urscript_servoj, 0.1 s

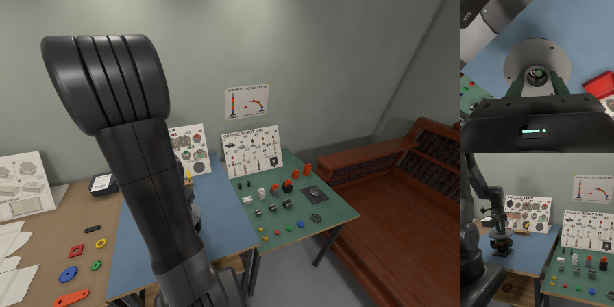R joints -13 21 118 0 41 44, 374 8 155, 1 0 -100, 50 86 1, 55. Torso joints 482. Base. Camera -87 -29 740, 77 -27 -58, -33 -94 0
servoj([-0.2337, 0.3605, 2.0598, 0.0033, 0.7114, 0.7599])
rq_move(127)
set_torso([0.482])
set_base([0.000, 0.000, 0.0000])

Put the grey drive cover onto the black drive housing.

servoj([-0.2308, 0.3669, 2.0606, 0.0092, 0.7021, 0.7525])
rq_move(150)
set_base([0.000, 0.000, 0.0001])
